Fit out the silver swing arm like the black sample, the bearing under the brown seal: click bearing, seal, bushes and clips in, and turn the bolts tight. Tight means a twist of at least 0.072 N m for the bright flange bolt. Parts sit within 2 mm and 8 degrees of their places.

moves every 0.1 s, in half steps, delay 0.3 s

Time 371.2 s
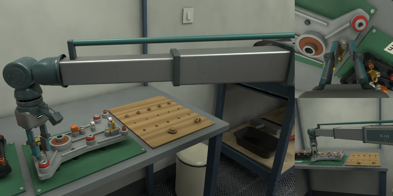C523 R422599391500600500456500410020e447542392

R500502500500500500495
R500502500500502500500
R500502500500512500500
R500502500500526500500
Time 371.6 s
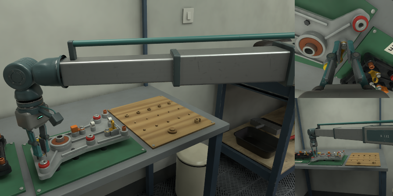C523 R422599392500600500456500410012e447542392

R500502498500544500500
R498502498500556500500
R498502498500546500500
R498502500
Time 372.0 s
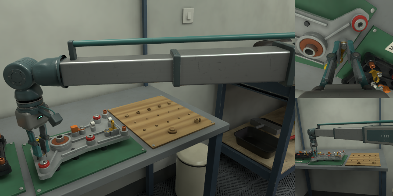C523 R422599391500600500451500413012e447542392

hold
hold
hold
R500502500500524500500
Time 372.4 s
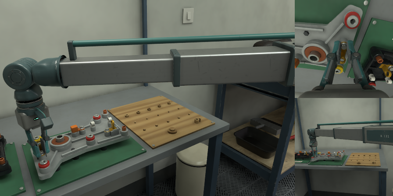C523 R422599391500600500431500427012e447542392

R498502500500548500500
R498502498500568500500
R498502498500572500500
R498502498500554500500
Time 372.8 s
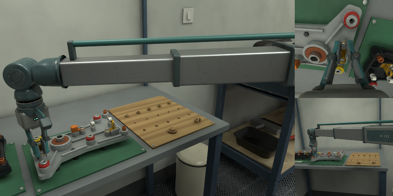C523 R422599391500600500429500430012e446542392

hold
hold
hold
hold
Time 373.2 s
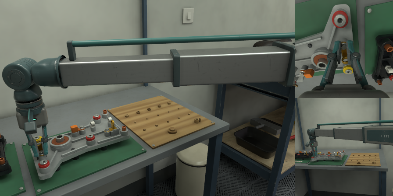C523 R421599391500600500408500460011e446542392

hold
R500502500500500500510
R500502500500500500509
hold
hold
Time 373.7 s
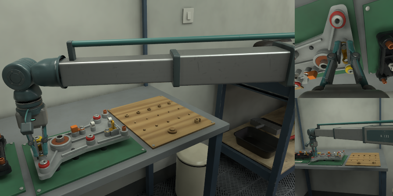C523 R421599391500600500406500465011e446542392

hold
hold
R500492500
R500482500
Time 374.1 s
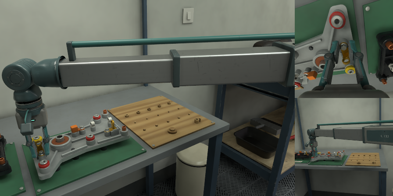C523 R421600391500600500406500465020e446542392

R509464505500498500500
R525444511500494500500
R548424520500490500500
R571410528500484500500
R590404537500480500540
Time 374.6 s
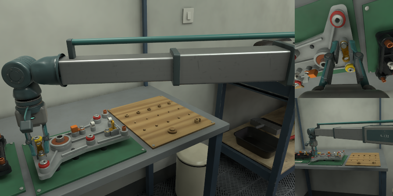C523 R422597391500600500407500464020e446540392

R600402540500478500540
R600408540500478500540
R591418535500480500540
R573434529500484500540
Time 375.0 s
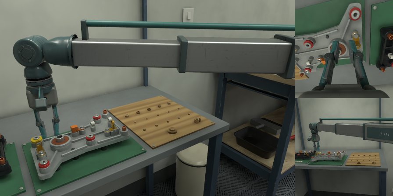C523 R431584395500600500409500457020e456528395

R552454522500488498540
R533472514500492498534
hold
hold
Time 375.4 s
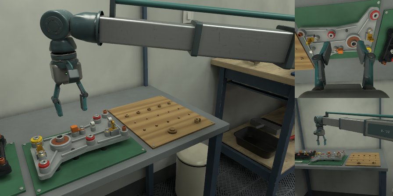C523 R447570401500600500415500447062e472516401

hold
hold
hold
hold
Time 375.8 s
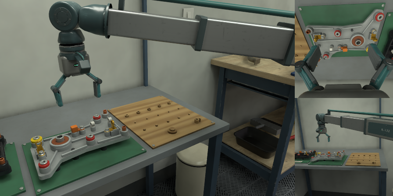C523 R451566403500600500417500444096e475513402

hold
hold
hold
hold
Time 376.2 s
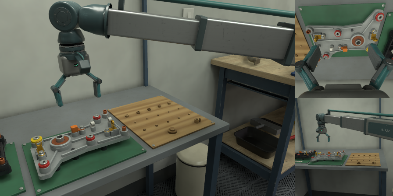C523 R451566403500600500417500444096e475513402

hold
hold
hold
hold
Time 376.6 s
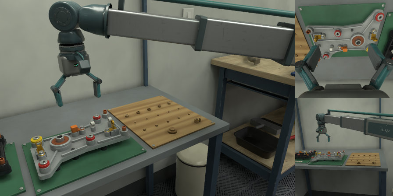C523 R451566403500600500417500444096e475513402

done
